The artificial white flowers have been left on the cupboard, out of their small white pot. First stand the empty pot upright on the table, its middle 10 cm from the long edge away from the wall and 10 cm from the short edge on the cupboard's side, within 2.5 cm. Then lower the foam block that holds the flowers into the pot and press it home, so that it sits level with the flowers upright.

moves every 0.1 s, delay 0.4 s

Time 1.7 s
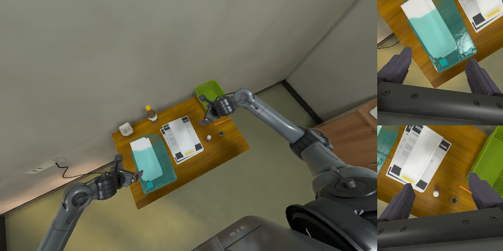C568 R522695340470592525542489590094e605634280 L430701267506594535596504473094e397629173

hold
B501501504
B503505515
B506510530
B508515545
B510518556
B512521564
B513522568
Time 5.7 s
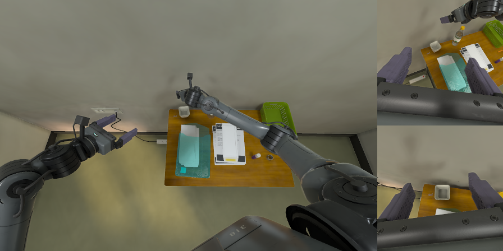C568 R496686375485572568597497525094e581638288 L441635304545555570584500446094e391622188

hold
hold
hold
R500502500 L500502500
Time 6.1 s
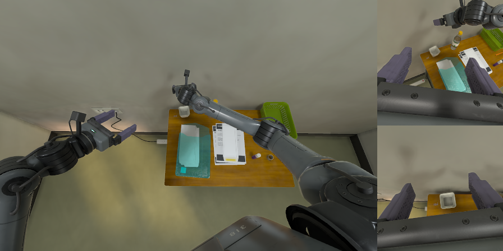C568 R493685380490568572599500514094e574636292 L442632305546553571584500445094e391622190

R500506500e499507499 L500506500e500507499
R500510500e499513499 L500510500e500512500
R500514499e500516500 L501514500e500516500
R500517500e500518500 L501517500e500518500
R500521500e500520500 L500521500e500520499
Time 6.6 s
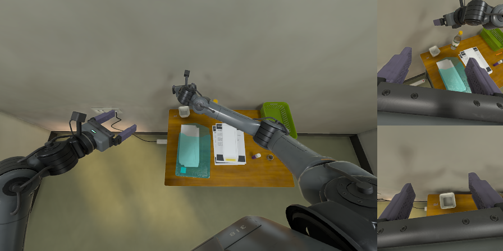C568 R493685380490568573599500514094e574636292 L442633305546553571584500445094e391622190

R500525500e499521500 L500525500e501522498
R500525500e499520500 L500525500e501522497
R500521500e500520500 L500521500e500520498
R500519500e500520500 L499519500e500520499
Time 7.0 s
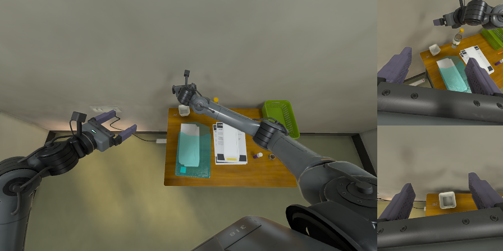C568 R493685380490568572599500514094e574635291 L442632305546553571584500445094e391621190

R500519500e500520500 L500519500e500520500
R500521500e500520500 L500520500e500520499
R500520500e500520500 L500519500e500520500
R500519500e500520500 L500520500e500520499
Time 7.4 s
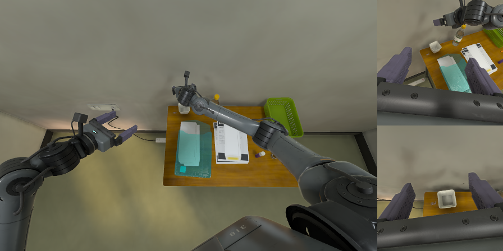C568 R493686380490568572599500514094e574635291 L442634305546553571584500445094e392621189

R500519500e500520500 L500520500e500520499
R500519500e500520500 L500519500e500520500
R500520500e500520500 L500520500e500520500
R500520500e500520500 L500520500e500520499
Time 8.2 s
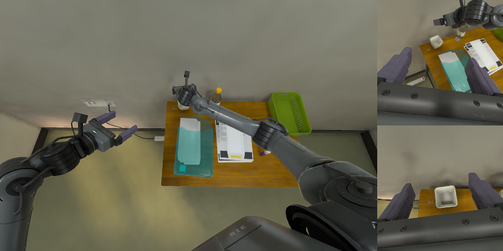C568 R493687380490568572599500514094e573635291 L442634305546553571584500445094e392622189

R500520499e500520500 L500520500e500520500
R500519500e500520500 L500519501e500519500
R500519500e500520500 L500519500e500520499
R500519500e500520500 L500519500e500520499
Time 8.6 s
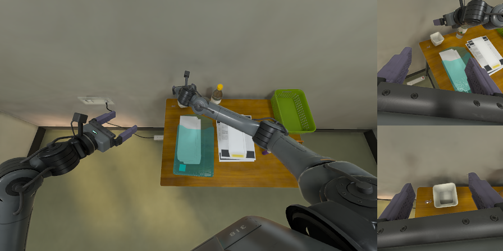C568 R493687380490568572599500514094e574636291 L442634305546553571584500445094e392623189

R500520500e500520500 L500520500e500520499
R500520500e500520500 L500520500e500520499
R500520500e500520500 L500520500e500520499
R500519500e500519500 L500519500e500520500
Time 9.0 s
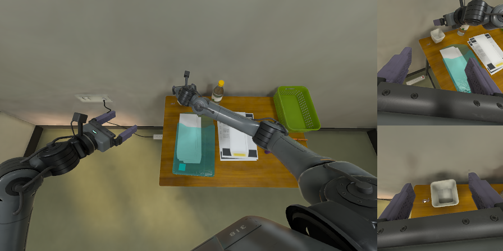C568 R493686380490568572599500514094e574635291 L442634305546553571584500445094e392621189

R500519500e500519501 L500519500e500519500
R500519500e500519500 L500519500e500519499
R500518500e500519500 L500518500e500519500
R500516500e501519500 L500515500e499518501
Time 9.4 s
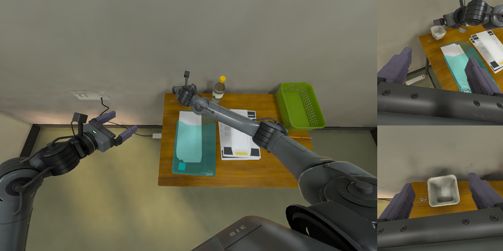C568 R493686380490568572599500514094e573637291 L442634305546553571584500445094e392623189

R500511500e501517501 L500511500e498515502
R500507500e501511501 L500507500e499510501
Le500504500
hold
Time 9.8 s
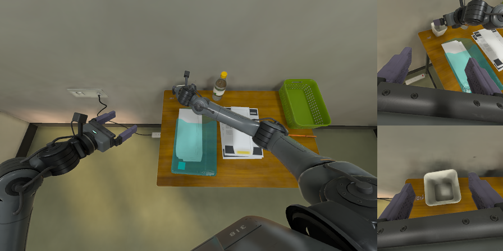C568 R493686380490568572599500514094e574635291 L442634305546553571584500445094e392622189

hold
hold
hold
R499508501500501501500
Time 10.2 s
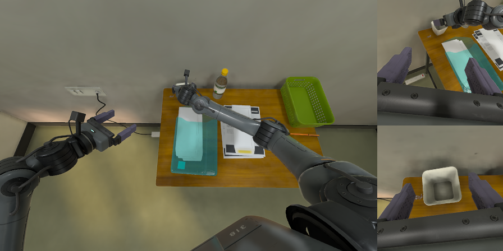C568 R493684380490568572599500514094e574636291 L442632305546553571584500445094e391622190

R499517503500502501500
R498524507
R497526511
R498524513
R498521512
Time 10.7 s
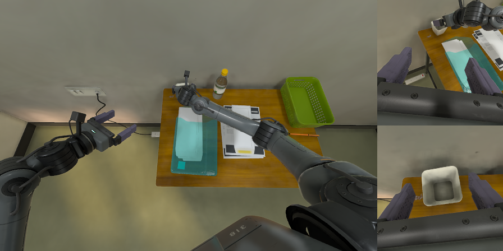C568 R493687380490568573599500513094e573636291 L442632305546553571584500445094e391622190

R499516509
R499511506
R500506503
hold
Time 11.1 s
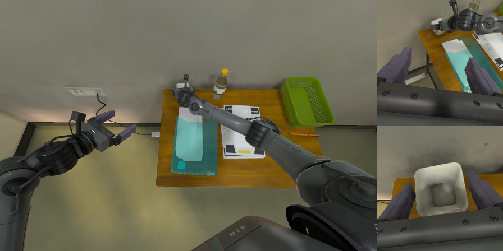C568 R492698385491568573599500512094e567636292 L442632305546553571584500445094e391622190

hold
hold
R500501500500500500496
hold
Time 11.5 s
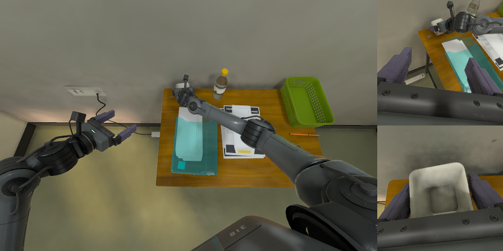C568 R491702387491568573599500512094e562635292 L442632305546553571584500445094e391622190

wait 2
R500499500500500500496
hold
R500500500500500500496
R500501500
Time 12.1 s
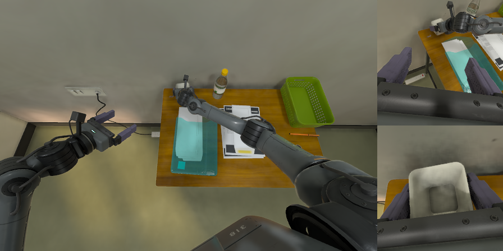C568 R491702387491568573599500512090e562635292 L442632305546553571584500445094e391622190

R500501500500500500496
hold
R500497499500498500500
R499491497500495500500
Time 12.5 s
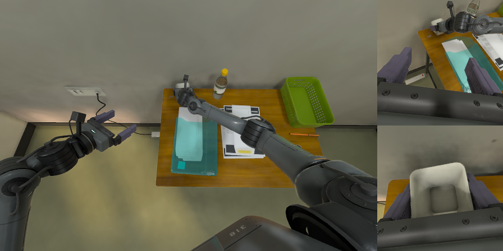C568 R491702387490568573599501512084e562635292 L442632305546553571584500445094e391622190

R499484494500491500500
R498479490500487500500
R499480483500485500500e530503495
R499485476500485500500
R500492472500484500500
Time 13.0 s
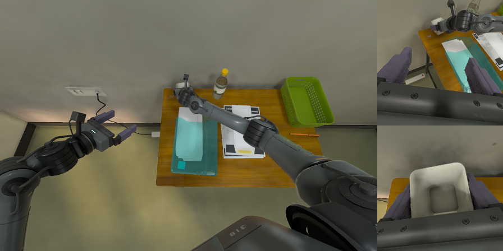C568 R491699386487568572598501518083e565635293 L442632305546553571584500445094e391622190

R500495471500484500500
R500496471500484500500
R500497471500485500500
R500497474500486500500
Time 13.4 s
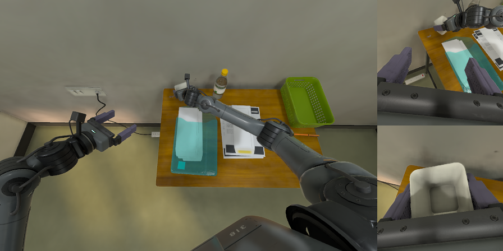C568 R490692378471568567592500539083e578636291 L442632305546553571584500445094e391622190

R500498479500489500500
R500499486499493501500 L500500501
hold
R500499500500499500500
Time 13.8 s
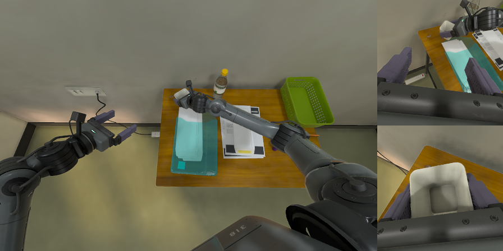C568 R491690366458568560582500557083e590636288 L442632305546553571584500445094e391622190

hold
R500500500
B497499499
B489498497
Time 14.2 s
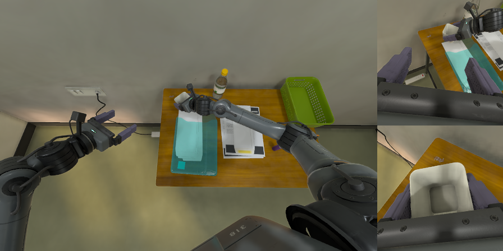C568 R491690360451568554575501566083e595634287 L442632305546553571584500445094e391622190

B479495494
B468493491
B457491488
B449490486
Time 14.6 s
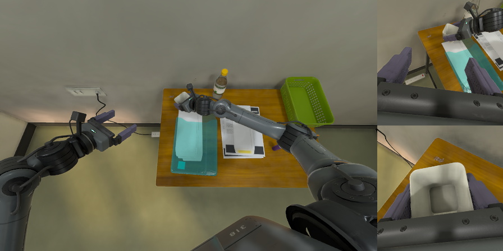C568 R490689360451568554574500567083e595634287 L442632305546553571584500445094e392622190

B443489485
B439488484
B437487483
B437487483
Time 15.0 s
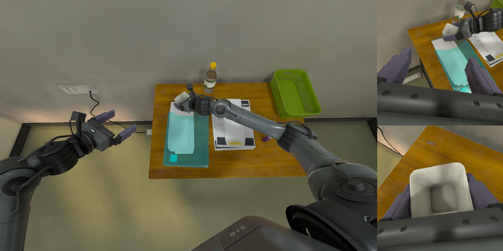C568 R490689360451568554574500567083e593634290 L442632305546553571584500445094e390622191

B439488483
B443489484
B449490486
B457491488
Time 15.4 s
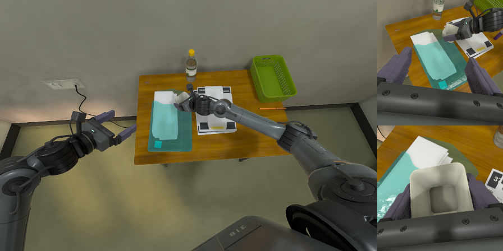C568 R491690360451568554574500567083e592634291 L442632305546553571584500445094e389622192

B466493491
B477495493
B488497496
B494497497
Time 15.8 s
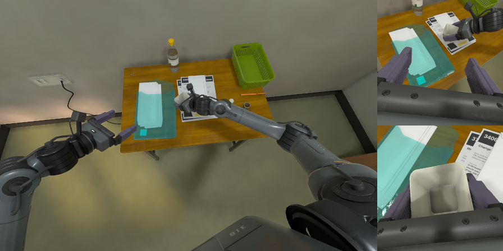C568 R491690359451568554574500567083e595634287 L442632305546553571584500445094e391622190

B489491494
B477482486
B464474480
B456470476
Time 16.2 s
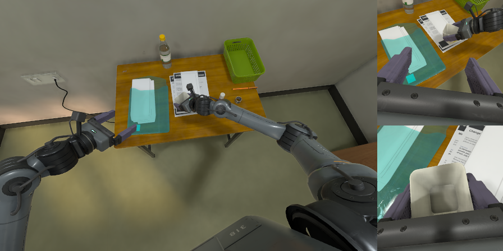C568 R491690359451568554574500567083e595634288 L442632305546553571584500445094e391622190

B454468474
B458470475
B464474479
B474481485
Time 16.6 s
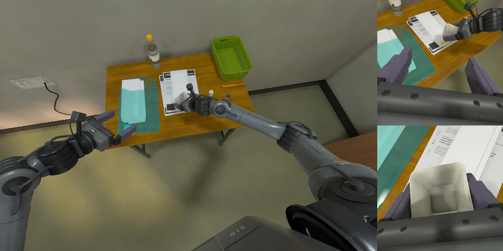C568 R491690360451568554575500567083e591634289 L442632305546553571584500445094e389622190

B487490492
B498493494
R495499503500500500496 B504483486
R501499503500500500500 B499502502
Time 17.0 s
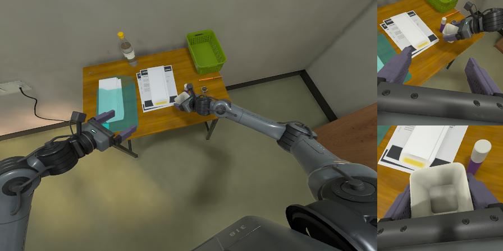C568 R491690360451568554574500567083e595634287 L442632305546553571584500445094e391622190

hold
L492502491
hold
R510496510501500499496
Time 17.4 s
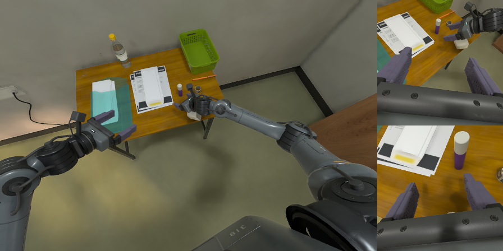C568 R490690360451568554574501567080e594634287 L441632305546553571584500446094e391622189

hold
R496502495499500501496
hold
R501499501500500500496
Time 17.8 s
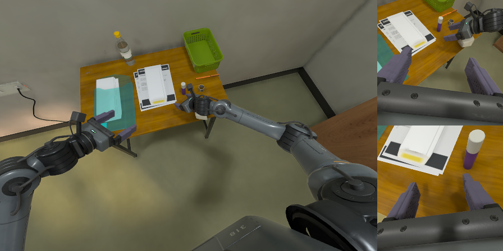C568 R491689360451568555575500567072e595634287 L442632305546553571584500445094e391622189

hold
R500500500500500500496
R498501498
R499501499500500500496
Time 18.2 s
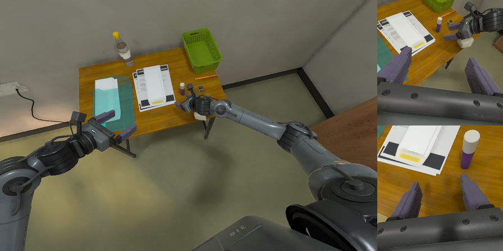C568 R490690359450568554575501567064e595634287 L442632305546553571584500445094e392622190

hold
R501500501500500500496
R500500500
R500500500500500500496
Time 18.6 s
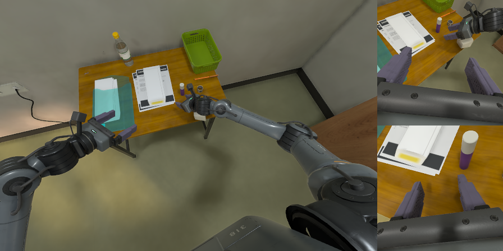C568 R490690359451568554574501567056e595634287 L442632305546553571584500445094e391622190

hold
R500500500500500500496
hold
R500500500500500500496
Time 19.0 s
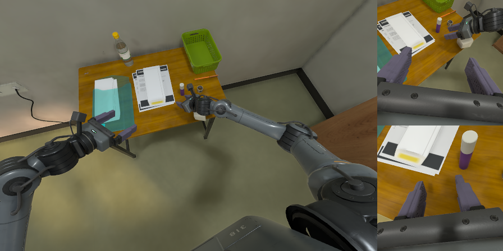C568 R491690359451568554574501567048e595634287 L442632305546553571584500445094e391622190

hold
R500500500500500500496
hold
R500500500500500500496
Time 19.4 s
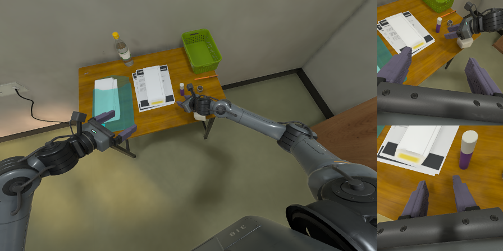C568 R491690359451568554574501567044e595634287 L442632305546553571584500445094e391622190

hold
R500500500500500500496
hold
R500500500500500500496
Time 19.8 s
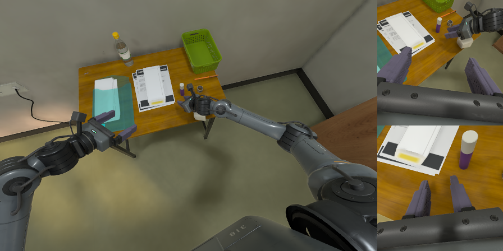C568 R491690359451568554574501567032e595634287 L442632305546553571584500445094e391622190

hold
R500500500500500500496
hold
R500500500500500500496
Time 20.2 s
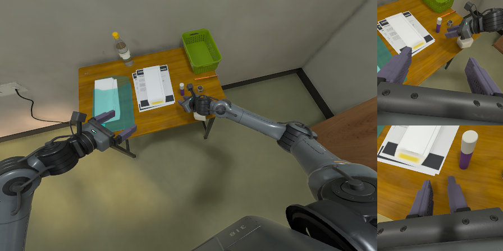C568 R491690359451568554574501567028e595634287 L442632305546553571584500445094e391622190

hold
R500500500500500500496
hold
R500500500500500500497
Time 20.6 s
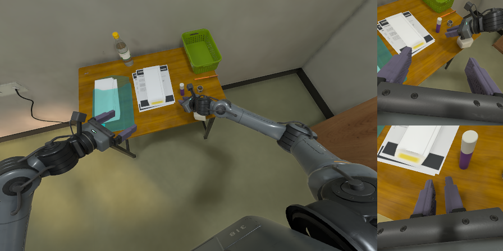C568 R491690359451568554574501567016e595634287 L442632305546553571584500445094e391622190

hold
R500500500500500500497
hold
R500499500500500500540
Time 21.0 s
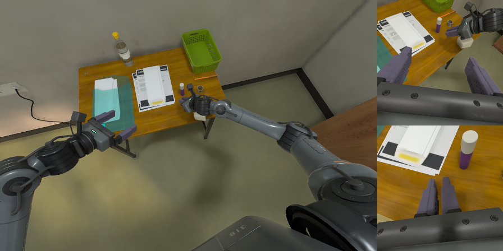C568 R491690359451568554574501567008e595634287 L442632305546553571584500445094e391622190

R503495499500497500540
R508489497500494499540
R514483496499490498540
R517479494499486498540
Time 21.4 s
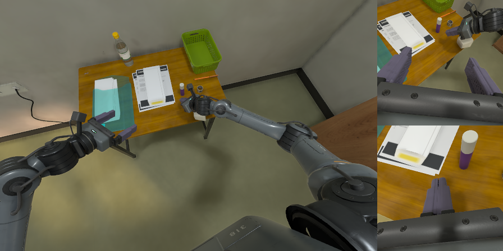C568 R491690359451568554574501567000e595634287 L442632305546553571584500445094e391622190

R521479493499485498540
R525484492499484498540
R528491491499484498537
R530496491499484498500
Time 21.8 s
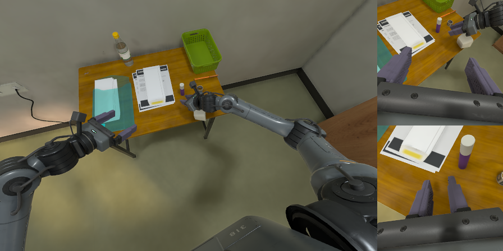C568 R495684358446569548566500575036e600631289 L442632305546553571584500445094e391622190

R531500490499484498500
R531503490499484497500
R531505490499484497500
R531506491499485498500
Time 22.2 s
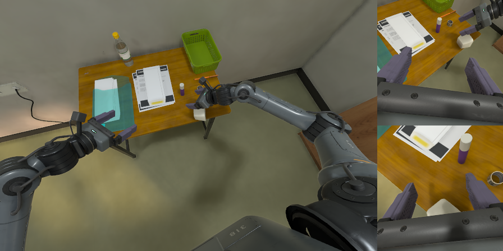C568 R506678354438571533547499588092e611621291 L442632305546553571584500445094e391622190

R531507491498485498500
R530507490499485498500
R525505492499487498500
R520505494499490498500
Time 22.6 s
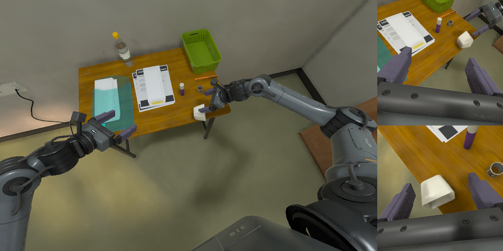C568 R520679350435574517524499597093e620613291 L442632305546553571584500445094e391622190

R512502497500494499500
hold
R500500499
hold
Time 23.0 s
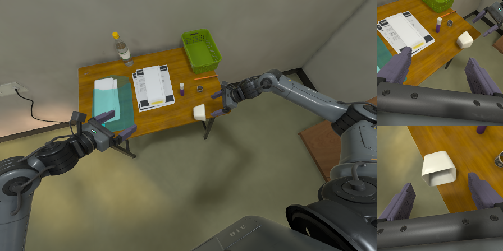C568 R532682346435576502503500600093e624607291 L442632305546553571584500445094e391622190

hold
hold
R495506501
R490513501
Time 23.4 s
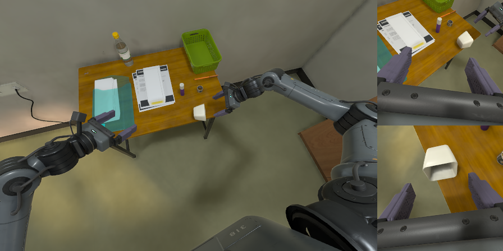C568 R534682345436577500500500600093e625606291 L442632305546553571584500445094e391622190

R486519502500499500500
R484522502
R482523501
R481524501
R481523500
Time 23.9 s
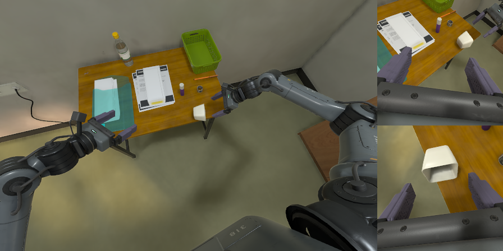C568 R532685346436577500500500600093e622608291 L442632305546553571584500445094e391622190

R482521500
R487515500
R491511500
R494509500 L500500500
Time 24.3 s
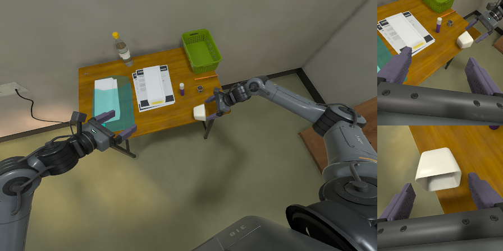C568 R524695346436576499499500600093e614615294 L442632305546553571584500445094e391622190

R494507500
R497504500
R499501500
hold
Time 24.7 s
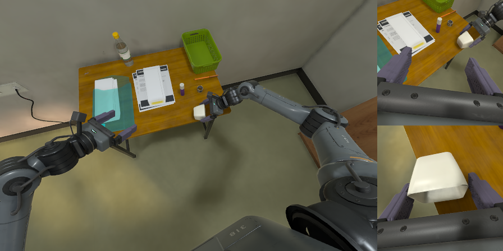C568 R518703346436577499499500600093e608620295 L442632305546553571584500445094e391622190

hold
R500500500500500500495
hold
R500500500
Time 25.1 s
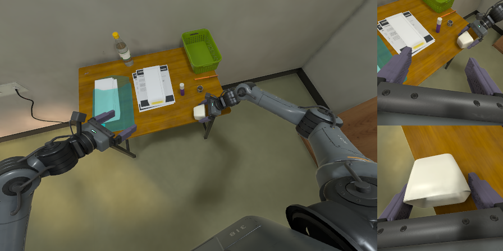C568 R517705346436577500499500600093e606621295 L442632305546553571584500445094e391622190

hold
R500500500500500500495
hold
R500500500500500500495
hold
